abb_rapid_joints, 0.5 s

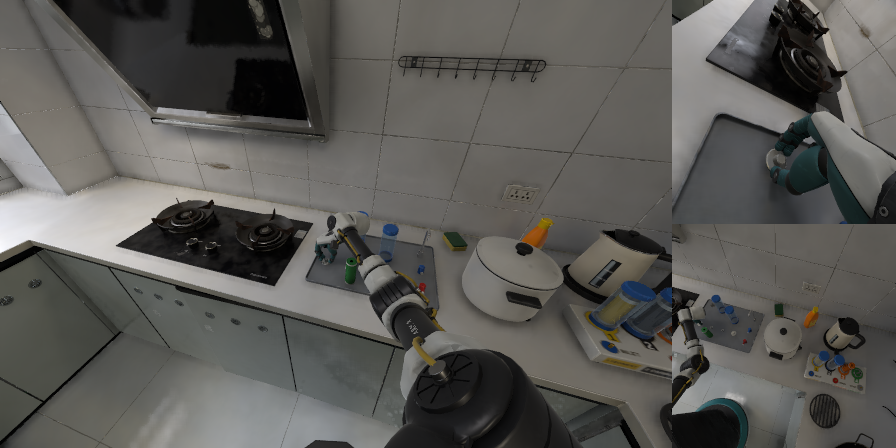R joints 36 38 58 52 -66 -36, 554 -519 830, 0 0 -100, 97 23 0, 22, tips 15 29 124, 24 65 126, 6 65 125, -10 40 66, -22 39 59. Torso joints 347. Base. Head -45 34. Camera 72 -68 1465, 56 -59 -58, -71 -71 2
MoveAbsJ [35.8,38.0,58.1,51.8,-66.2,-35.9], vmax, fine, tool0;
g_MoveTo 21.5;
Set_thumb [15.1,28.6,124.4];
Set_index [23.6,65.1,125.7];
Set_middle [6.4,65.1,125.3];
Set_ring [-9.8,40.0,65.8];
Set_little [-21.5,39.1,59.4];
Set_torso [347.3];
Set_base [0.0,0.0,0.0];
Set_head [-45.1,33.9];

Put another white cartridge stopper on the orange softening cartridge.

g_MoveTo 10.4;
Set_thumb [15.1,33.6,124.4];
Set_index [23.6,59.1,125.7];
Set_middle [6.4,60.1,125.3];
Set_ring [-9.8,40.1,65.8];
Set_little [-21.0,39.3,59.5];
Set_head [-45.0,33.9];
